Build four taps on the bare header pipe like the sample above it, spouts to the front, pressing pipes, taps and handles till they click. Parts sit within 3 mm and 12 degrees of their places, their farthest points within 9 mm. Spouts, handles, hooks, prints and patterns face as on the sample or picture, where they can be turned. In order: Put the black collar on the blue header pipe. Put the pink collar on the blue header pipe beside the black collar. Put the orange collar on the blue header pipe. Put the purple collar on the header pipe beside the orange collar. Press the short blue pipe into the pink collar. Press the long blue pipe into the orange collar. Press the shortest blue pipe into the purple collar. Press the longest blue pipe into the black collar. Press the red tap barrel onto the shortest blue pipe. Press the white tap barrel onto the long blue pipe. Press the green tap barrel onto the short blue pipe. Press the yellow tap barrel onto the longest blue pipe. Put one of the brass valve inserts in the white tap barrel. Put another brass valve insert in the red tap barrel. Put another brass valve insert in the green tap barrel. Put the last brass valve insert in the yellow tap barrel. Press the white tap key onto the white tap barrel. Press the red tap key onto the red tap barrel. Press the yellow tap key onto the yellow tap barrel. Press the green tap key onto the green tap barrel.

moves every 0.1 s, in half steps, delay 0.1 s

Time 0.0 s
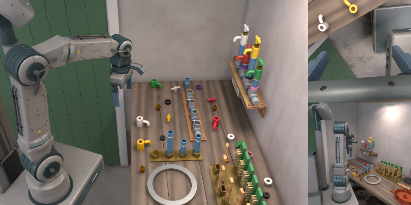C540 R468711505499600500466500406110e409632444

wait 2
R500502500e502492502
Re504482504
Re506474506
Re506470506
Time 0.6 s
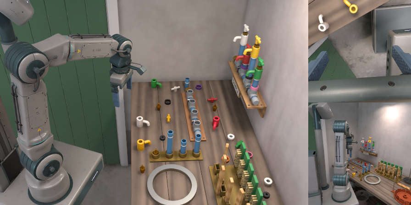C540 R468711506499600500466500406110e410629444

Re508466508
Re508464508
Re509462511
R500500500e509464511
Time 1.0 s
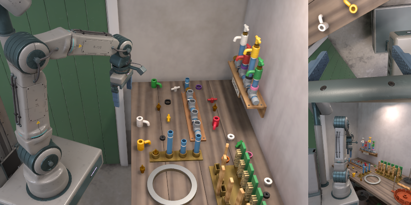C540 R468711506499600500466500406110e411623446

Re509466511
Re508470508
R500498500e506476506
Re504484504
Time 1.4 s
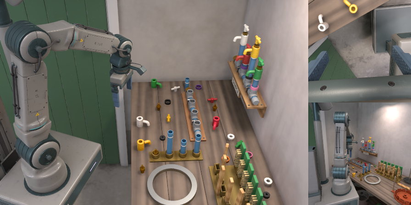C540 R468711506499600500466500406110e414615448

hold
hold
hold
hold
B500500501
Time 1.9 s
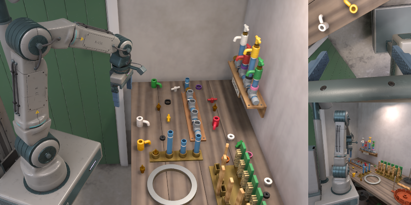C540 R468711506499600500466500406110e414614449

B499500506
B498500515
B497500527
B496500537
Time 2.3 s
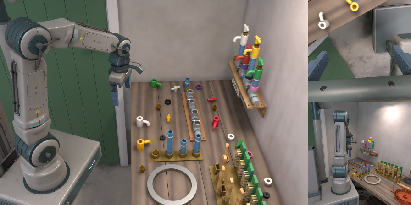C540 R465711509499600500469500405110e413614450

R498500500 B494500546
B493500554
B493500561
B492499568
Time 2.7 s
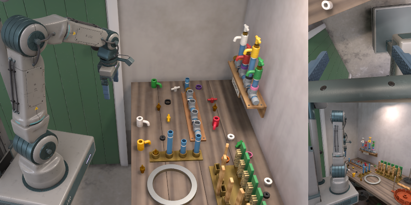C540 R453711519499600500482500402110e410614453

R500500500 B491499573
R498498502 B490499578
B490499580
B490499582
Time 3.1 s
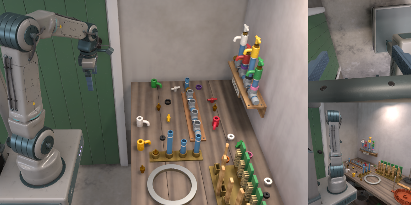C540 R428711534499600500507500400110e401614459

B490499582
B490499582
B490499579
R500500498 B491499575
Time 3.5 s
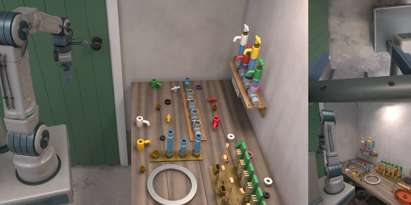C540 R403711541500600499528500404110e395614462

B492499569
B492499563
B493499556
B494499548
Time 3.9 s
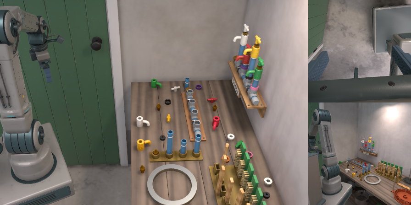C540 R377711543500600499548500412110e385614464

R502500500 B495499539
B496500529
R502500500 B498500519
B499500510
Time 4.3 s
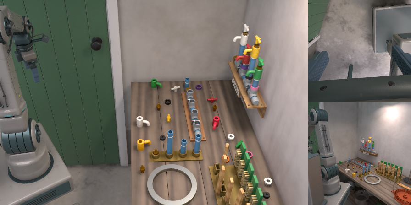C540 R367711542500600499556500417110e381614464

B503500507
B509500513
R502500500 B518500526
B527501540
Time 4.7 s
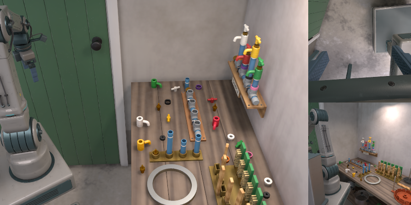C540 R365711543500600499559500419110e383614467

R500500500 B534501552
B540502561
B546503568
B550503575
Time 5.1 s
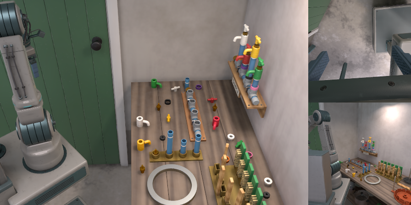C540 R361711551500600499572500430110e391614479

R500500502 B553504578
B555504580
R498500500 B555505581
B554505578
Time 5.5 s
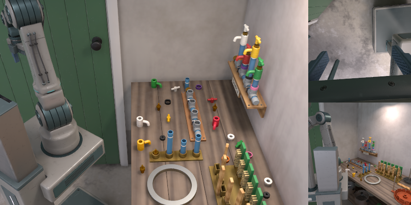C540 R354711560500600499584500446110e398614492

B551504574
B547504566
B542503559
B536503550
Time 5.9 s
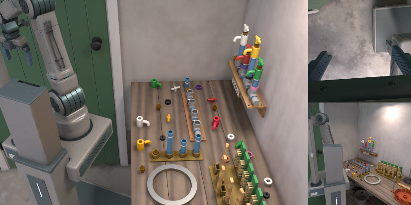C540 R344711568500600499595500468110e402614515

R500500500 B528502539
R502500500 B520502527
B512501515
R502498500
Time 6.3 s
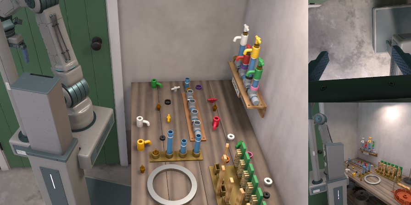C540 R340711571500600499597500476110e402614523

hold
hold
hold
hold
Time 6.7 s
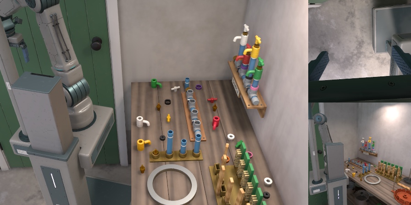C540 R340711571500600499597500477110e403614523

R516500501 B500500500
R534500500
R562506501
R586512503
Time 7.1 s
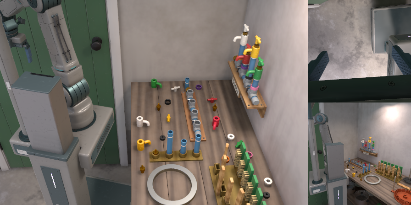C540 R347711571500600499597500477110e407613521

R602518504500502500500
R606522504500506500500
R608524504500512498500
R608522506500516498500
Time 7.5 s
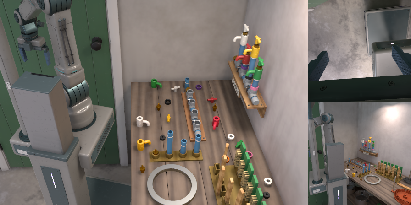C540 R366715572500600499596500473110e415612516

R608520506500516500500
R608520504500518500500
R608522504500520498500
R608522506500520498500
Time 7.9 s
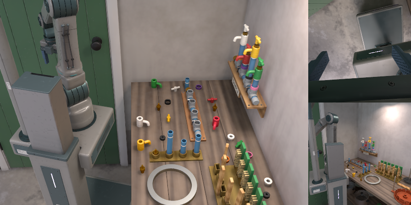C540 R392721572499600499591500459110e424613507

R608520506500522498500e519504483
R608518506500522498500e517502489
R608518506500522498500
R608518506500522498500
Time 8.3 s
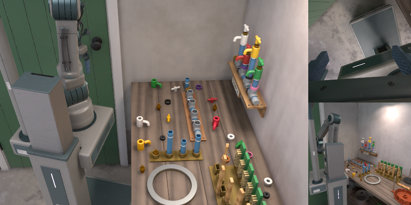C540 R412724573499600499585500447110e427613504

R610518506500522498500
R610518508500524498500
R610518508500524498500
R610520508500522498500
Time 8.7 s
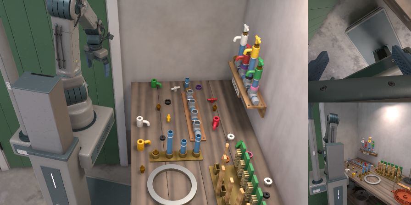C540 R438729574499600499573500432110e424613509

R610518508500522498500
R610518506500522498500
R610518506500522498500
R610520506500520498500
